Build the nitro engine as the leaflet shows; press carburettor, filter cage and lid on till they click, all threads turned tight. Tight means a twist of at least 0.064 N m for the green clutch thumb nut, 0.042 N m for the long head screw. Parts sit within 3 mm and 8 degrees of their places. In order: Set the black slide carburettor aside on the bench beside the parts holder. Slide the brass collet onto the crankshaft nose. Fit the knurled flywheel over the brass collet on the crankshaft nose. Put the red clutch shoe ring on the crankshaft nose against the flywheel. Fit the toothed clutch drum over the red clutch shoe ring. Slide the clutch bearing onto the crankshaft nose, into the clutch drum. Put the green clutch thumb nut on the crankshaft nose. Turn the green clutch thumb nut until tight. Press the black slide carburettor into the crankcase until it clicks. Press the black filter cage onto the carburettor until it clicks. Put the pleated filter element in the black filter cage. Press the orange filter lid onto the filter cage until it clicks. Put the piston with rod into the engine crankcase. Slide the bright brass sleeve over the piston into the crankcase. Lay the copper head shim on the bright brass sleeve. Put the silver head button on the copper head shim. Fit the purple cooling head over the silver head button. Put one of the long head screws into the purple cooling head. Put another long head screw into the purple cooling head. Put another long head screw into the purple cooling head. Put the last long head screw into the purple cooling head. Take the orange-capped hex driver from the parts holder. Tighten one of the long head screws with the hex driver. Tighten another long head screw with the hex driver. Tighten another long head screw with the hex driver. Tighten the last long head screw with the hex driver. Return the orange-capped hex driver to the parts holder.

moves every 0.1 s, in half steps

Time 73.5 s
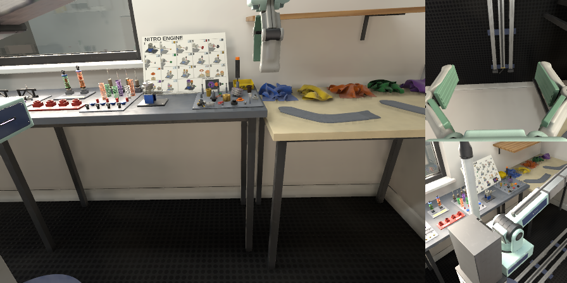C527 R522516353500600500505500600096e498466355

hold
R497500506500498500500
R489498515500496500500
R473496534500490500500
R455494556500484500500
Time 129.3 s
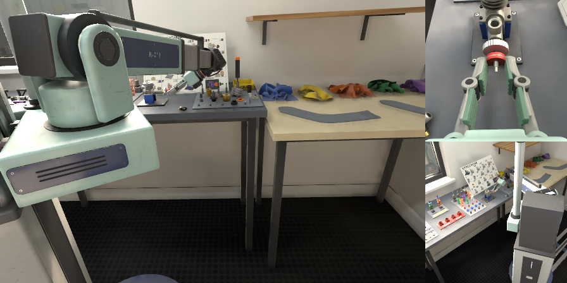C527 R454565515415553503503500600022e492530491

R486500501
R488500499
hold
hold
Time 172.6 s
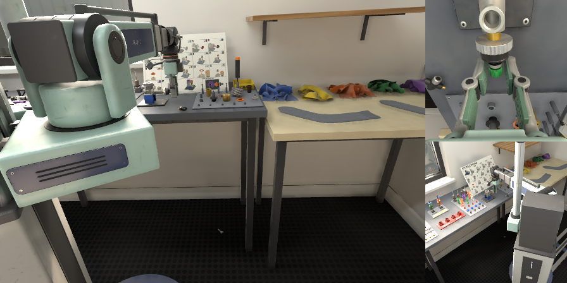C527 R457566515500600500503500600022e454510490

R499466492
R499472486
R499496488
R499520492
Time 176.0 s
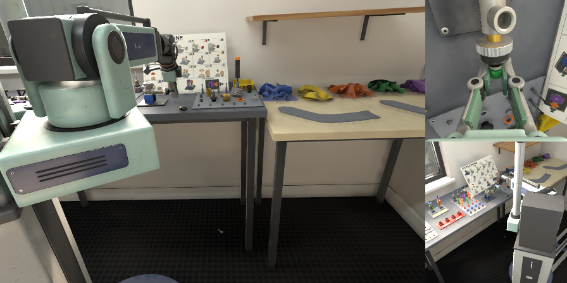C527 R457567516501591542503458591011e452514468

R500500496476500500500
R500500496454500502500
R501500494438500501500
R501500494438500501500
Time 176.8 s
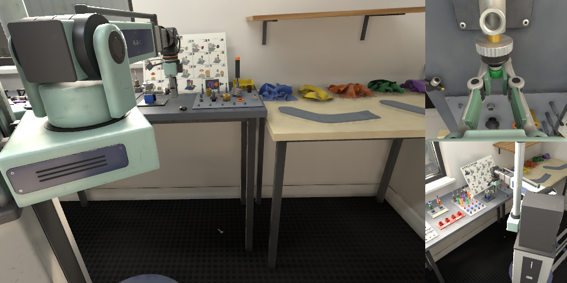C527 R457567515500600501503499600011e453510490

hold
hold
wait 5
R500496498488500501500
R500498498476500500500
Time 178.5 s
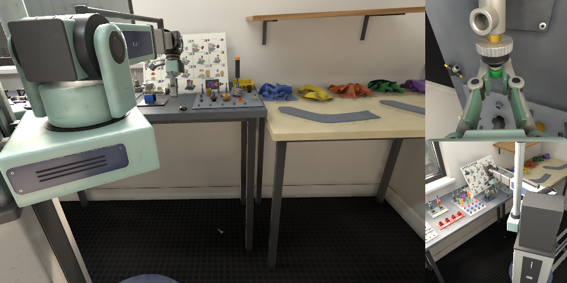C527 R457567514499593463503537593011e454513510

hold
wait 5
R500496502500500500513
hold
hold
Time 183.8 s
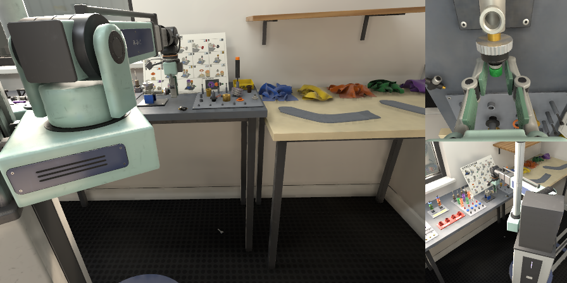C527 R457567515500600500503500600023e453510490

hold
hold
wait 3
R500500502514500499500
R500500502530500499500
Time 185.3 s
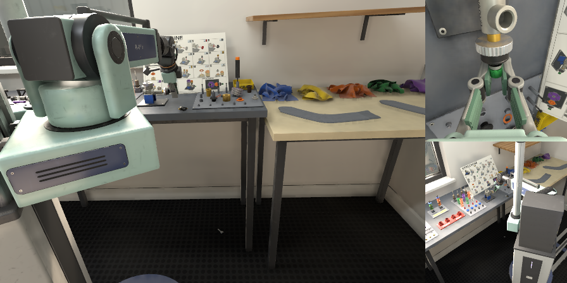C527 R457567516502588547503453588011e452515465

hold
R498500498498500500500
R498500498486500501500
R500502496470500501500
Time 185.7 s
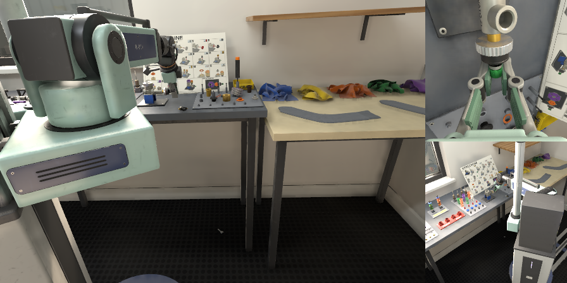C527 R457567516501590545503455589011e452515465

R499502494448500502500
R499502494432500502500
R499500492430500502500
R499500494440500501500
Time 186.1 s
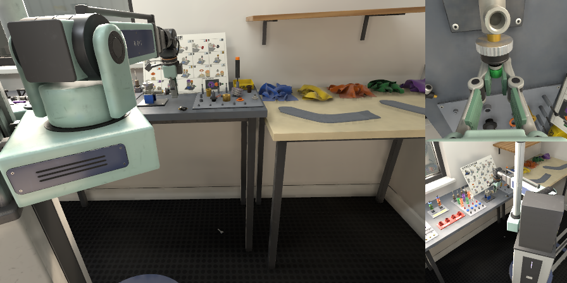C527 R457567515500599514503486599011e453511481

R500498496460500501500
hold
hold
hold
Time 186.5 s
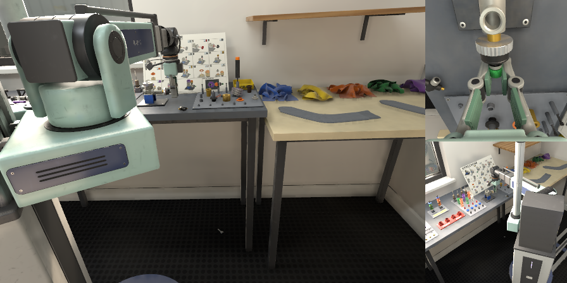C527 R457567515500600501503499600011e453510489

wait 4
R498498500498500500500
hold
hold
R498498500498500500514
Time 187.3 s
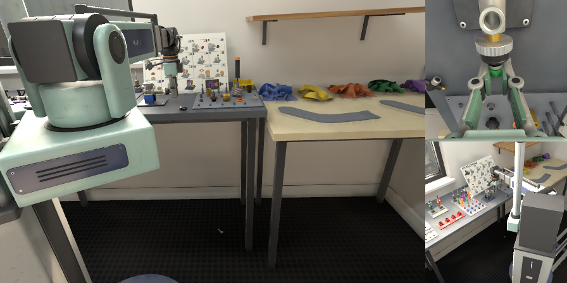C527 R457567515500600501503499600011e453510490

hold
hold
hold
R502498500500500500500
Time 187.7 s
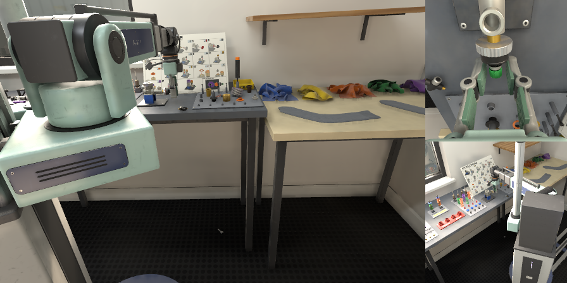C527 R457567515500600500503500600025e453510490

R502492500
R502482500
R504468498500502500500
R508454497498506498500
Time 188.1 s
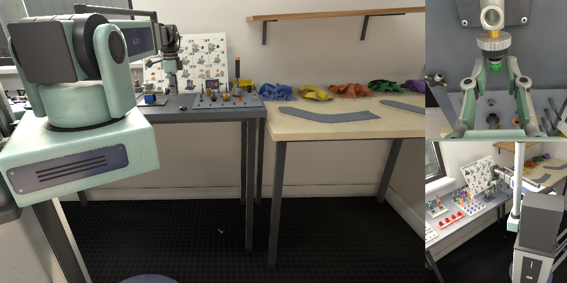C527 R457564515500600500504500600025e453508490

R525454492495518494500
R543462484491532489530
R553480463486548483500
R553496443482562477500
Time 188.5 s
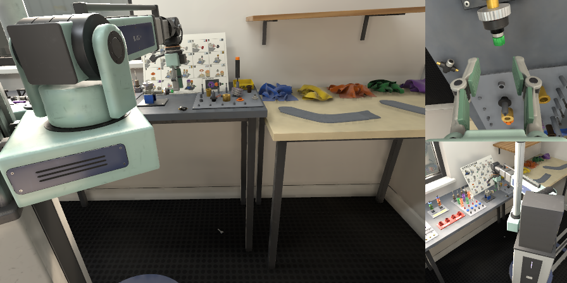C527 R463559512505600495521504598054e456503490

R539506418481570471500
R524514402483574467500
R515518390485572465500
R511522393487568465500
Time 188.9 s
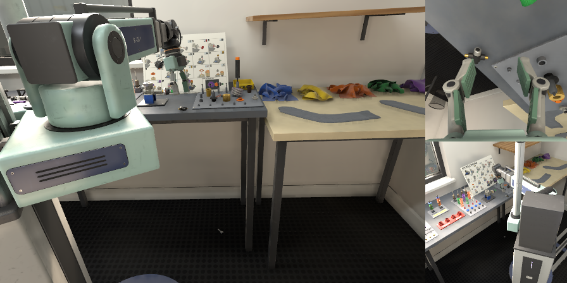C527 R467561497517597482557506582055e454505484

R512528409491556471500
R512534431494544476500
R510536457497528484500
R506532477
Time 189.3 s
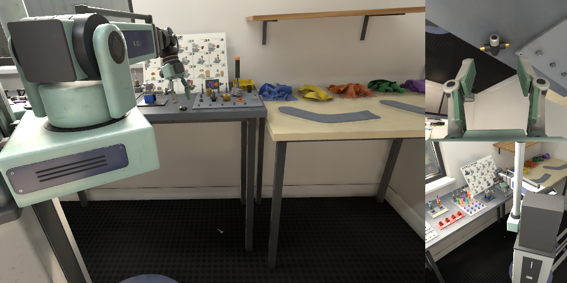C527 R469566487524594474574500567055e452511477

R503522492
hold
hold
hold
hold
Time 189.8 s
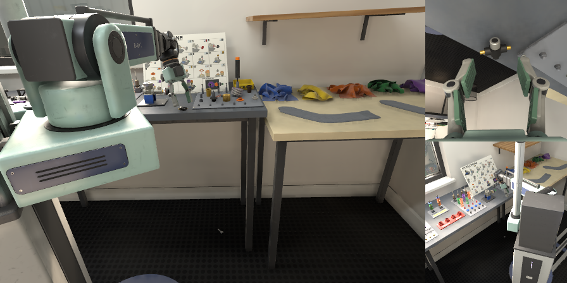C527 R469568486524593473575499566055e452513477

R500510500498500500500
R500520500498500498500
R498528500496502498500
R498530500
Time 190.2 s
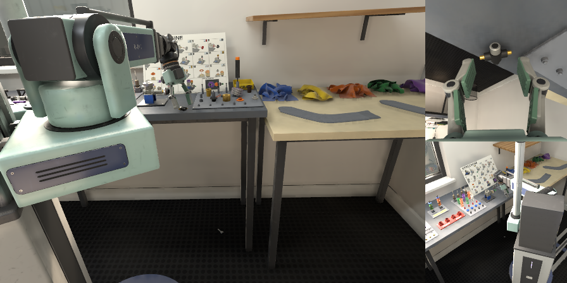C527 R469571486525593472576500565055e452515477

R498522500
R500514500
hold
hold
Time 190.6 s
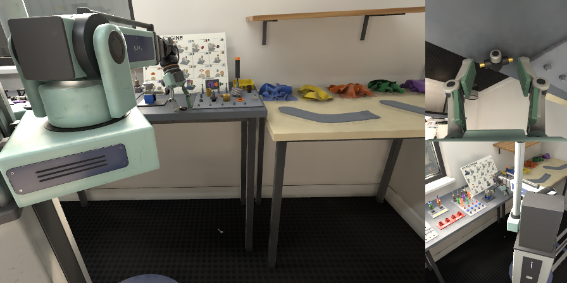C527 R469573486525592471576500565055e451518478

hold
R500500500500500500460
R500500500500500500460
R500500500500500500460
R500500500500500500460
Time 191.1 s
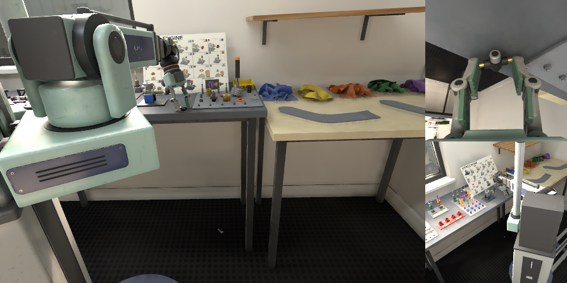C527 R469573486525593471576500565041e452518478

R500500500500500500490
R500500500500500500490
R500500500500500500490
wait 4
R500494500500498502500
R496488502501498506500
R491476509499492516500
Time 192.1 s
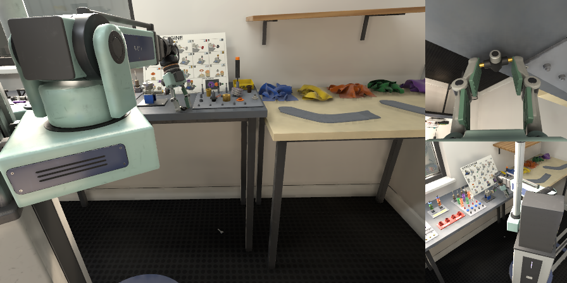C527 R469572486524593471576501566040e452517478

R483468517501486532500
R475458530500478552500
R467454539504472568500
R460450548507468580500
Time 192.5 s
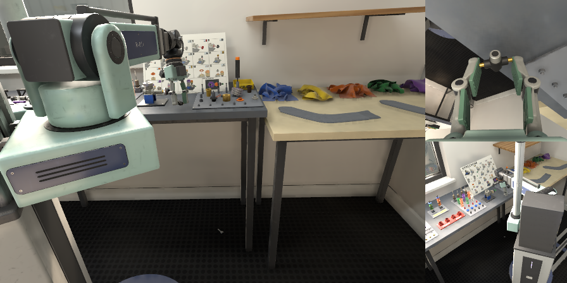C527 R466567490506596473567516572040e458511480

R456450550514466587500
R452450554520464589500
R451450556526464590500
R451452556532466590500
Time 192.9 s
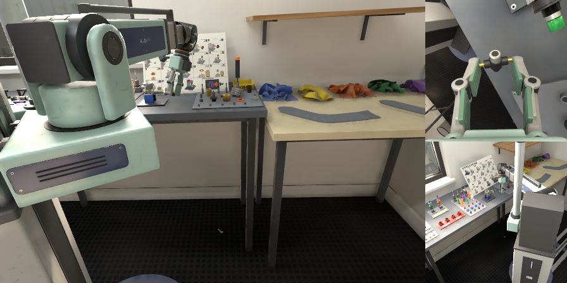C527 R458559498467592478540535585040e470507486

R451452556536468589500
R453454556542472587500
R451460558545476584500
R453472558547482582500
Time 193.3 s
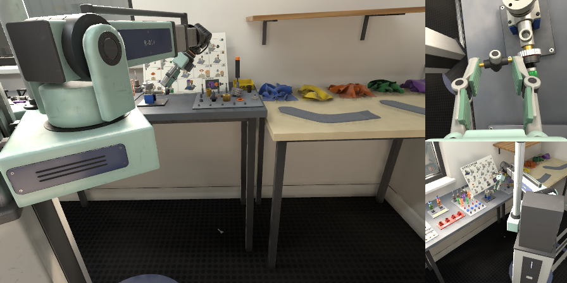C527 R451553506431571487510528596040e481511490

R457488556547486576500
R464504547542490565500
R473518536534494549500
R482522524523496530500
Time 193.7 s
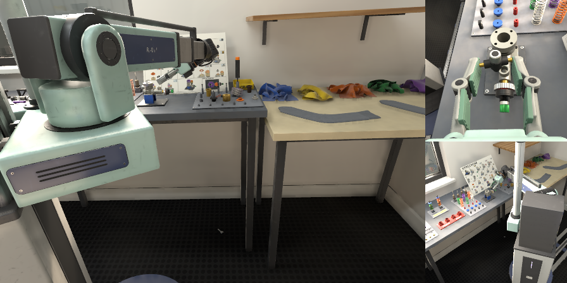C527 R445552514410544494497506600040e486524494

R489520513
R494514505
R498508500502500502500
hold
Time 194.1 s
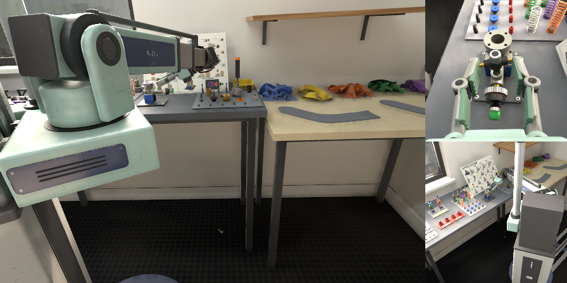C527 R443554516408538496496500600040e487529495

hold
R500500500
hold
R500500500500504500500
R500500498500522500500
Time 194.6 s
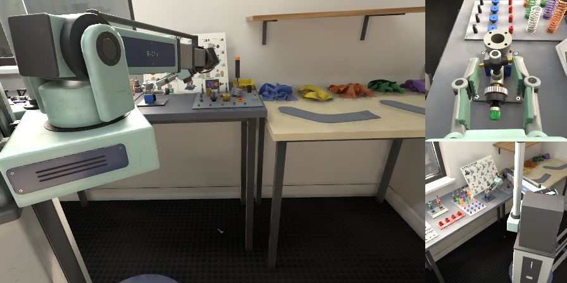C527 R443555516407538497497500600040e487529495

R500502496500542500500
R500504496500546500500
R502508496500538500500
R502510500
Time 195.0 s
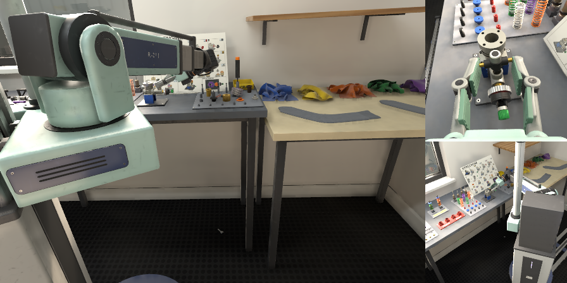C527 R443555515409538517518500598040e486529484

R500512500
R500514500
R500516500
R500518500
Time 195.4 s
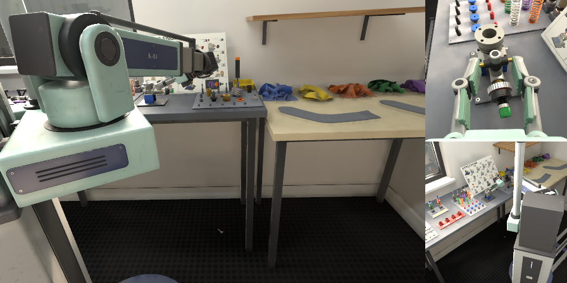C527 R444557515409538519520500598040e485531482

R498516500
R500514500
R500518500
R500522500
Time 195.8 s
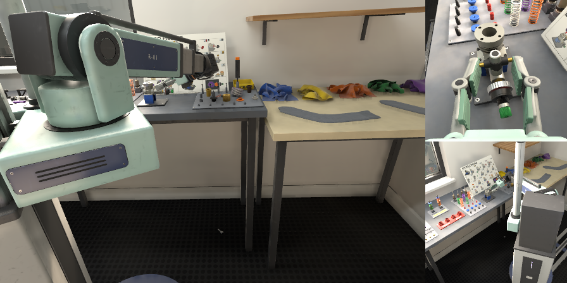C527 R444558515409536519521500598040e486533482

R500526500
R500500502500500498500
hold
hold
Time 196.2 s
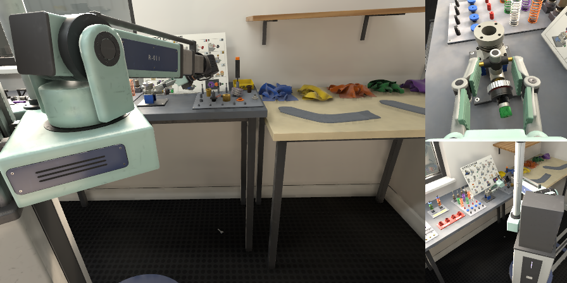C527 R444559515409536520521500598040e486533481

hold
hold
hold
R498496500498498498500
hold
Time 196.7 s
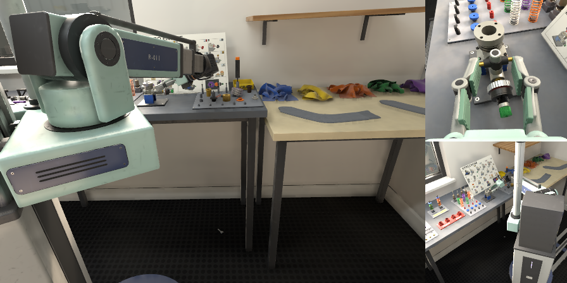C527 R444559515409537519521500598040e485533481

hold
hold
hold
R500500500500500500500
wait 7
R500500500500500500512
hold
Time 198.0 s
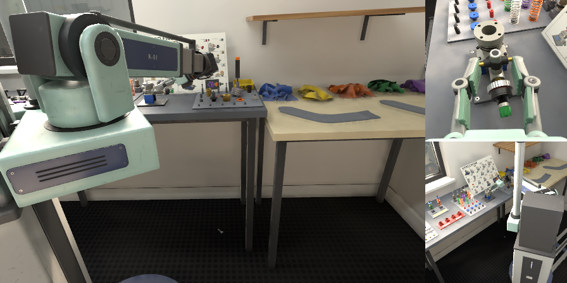C527 R444558515409538519521500598040e485532481

hold
hold
R502498500
R506494499
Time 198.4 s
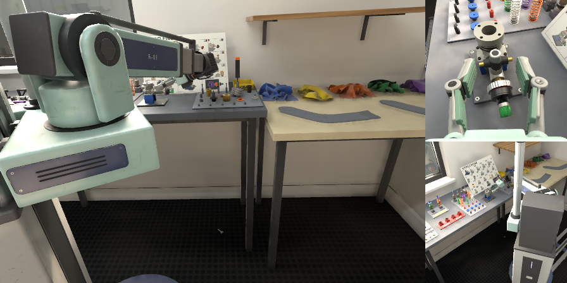C527 R444558515409538519521500598052e485532481

R516488497
R534482493497498494500
R555478491497498484500
R576476491497496468500
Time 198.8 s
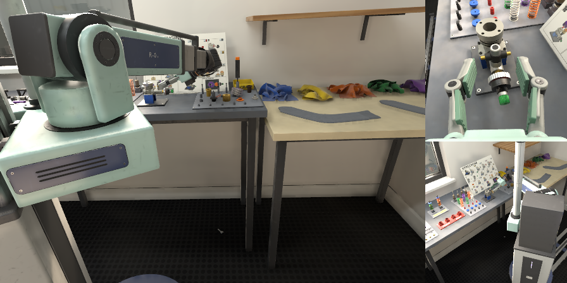C527 R449556514411542518520500598052e488529481

R591478490496496450476
R604484491494494436500
R614490490494494426500
R618498492493492420500
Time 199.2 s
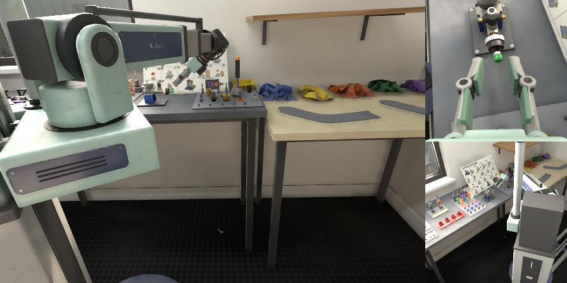C527 R465553513429568515517496599028e494515482

R622504491491490416500
R624506491489490415500
R624506491489490415500
R620506492489488419500
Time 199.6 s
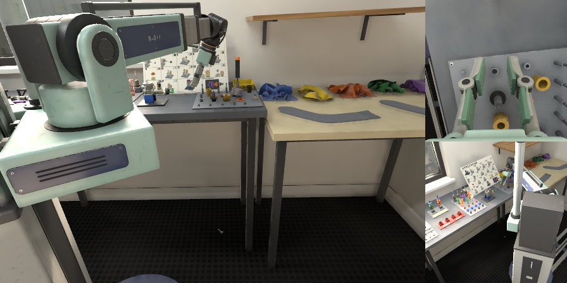C527 R483554511464593507510496599028e493503484

R612510492487488425500
R592516494489490437500
R570524496492492453500
R542528498495496468500
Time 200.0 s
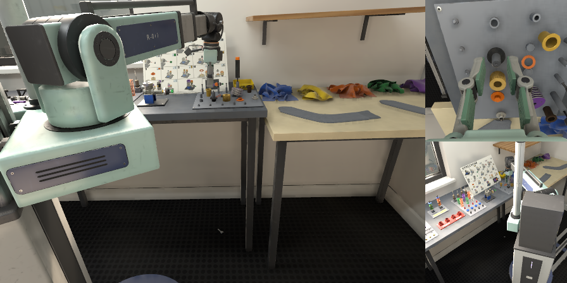C527 R496556510493600501504499600028e490501487

R522526498
R508518499
hold
hold
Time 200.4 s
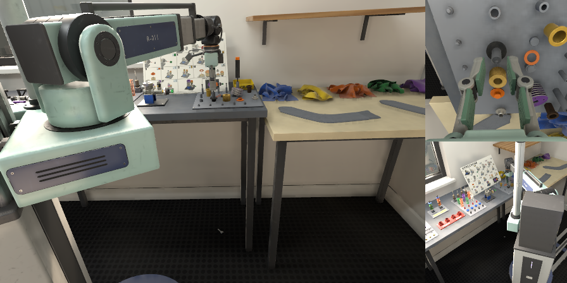C527 R499559510500600500504500600028e489503487

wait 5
R502502500
hold
hold
hold
R500502500
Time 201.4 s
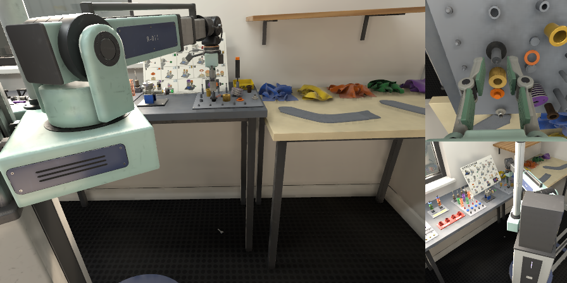C527 R499560510500600500504500600028e489504487

R500510500
R500520500
R500536500
R500546500
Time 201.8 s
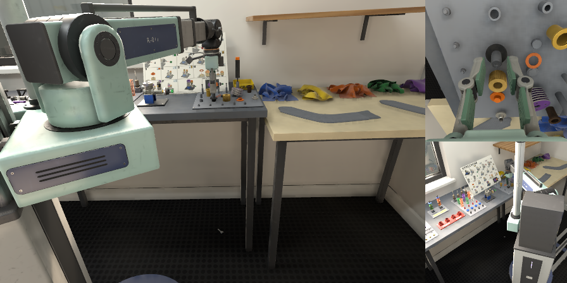C527 R499562510500600500504500600028e489506487

R500544500
R500534500
R500522500
R500510500500498500472
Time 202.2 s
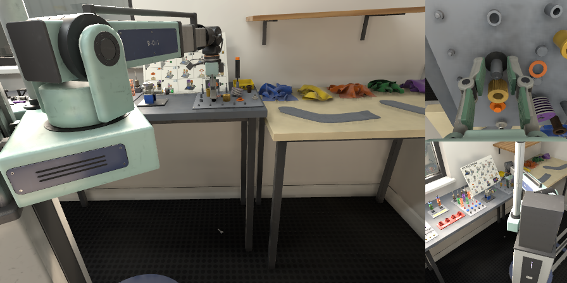C527 R499569510500600500504500600028e489511487

hold
hold
R500500500500500500500
hold
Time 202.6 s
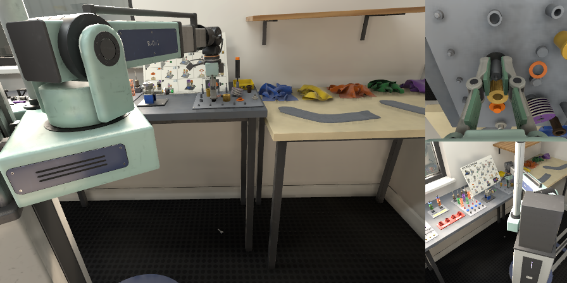C527 R499569510500600500503500600013e489511487

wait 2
R500496500
R498488500
R494474501
R484462501
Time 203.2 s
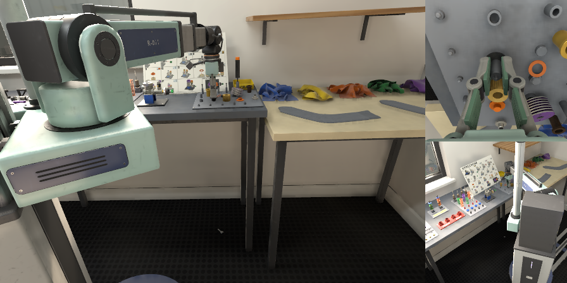C527 R499567510500600500503500600013e489510487

R460452503
R432446506
R401446511
R378444511
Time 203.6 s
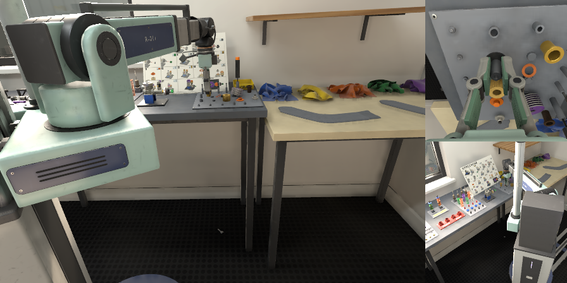C527 R491559511501600500503500600013e481503487

R361446512
R353446513
R351446513
R351446513
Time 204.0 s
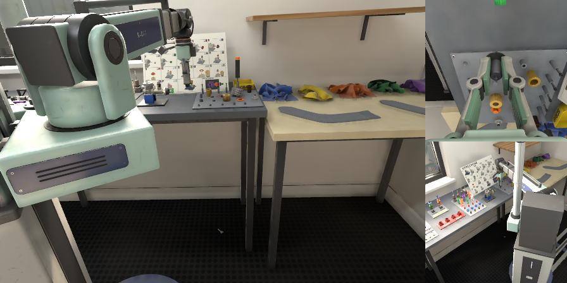C527 R469551513501600500503500600013e463497489

R357450512
R365456512
R386470510
R412486508
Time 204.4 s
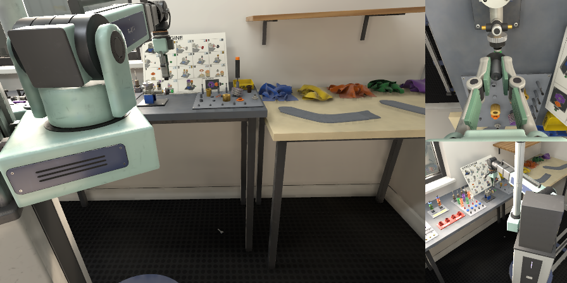C527 R448544515501600500503500600013e446491490

R444498505
R470508503
hold
hold
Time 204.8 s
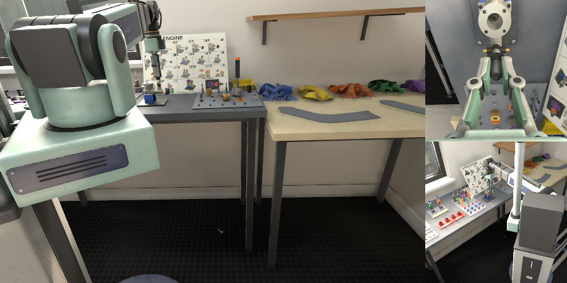C527 R441544515500600500503500600013e440491491

hold
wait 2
R500504500
R500508500
R500512500
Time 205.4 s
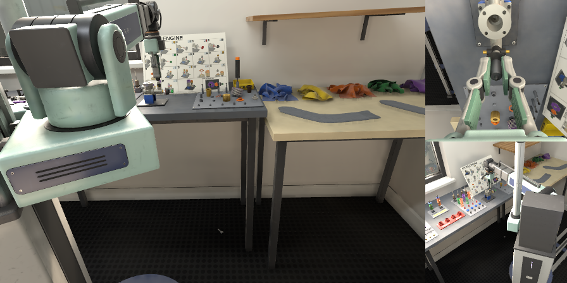C527 R441545515500600500503500600013e440491491

R500514500
R500516500
R500516500
R500516500
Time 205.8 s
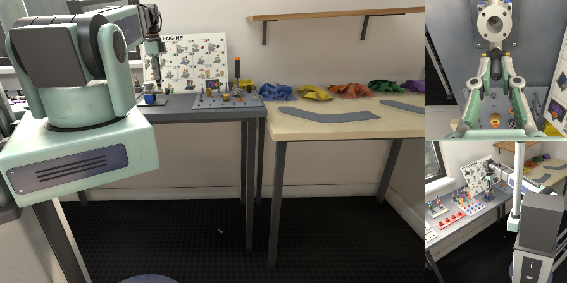C527 R441547515500600500503500600013e440493491

R500516500
R500514500
R500518500
R500524500
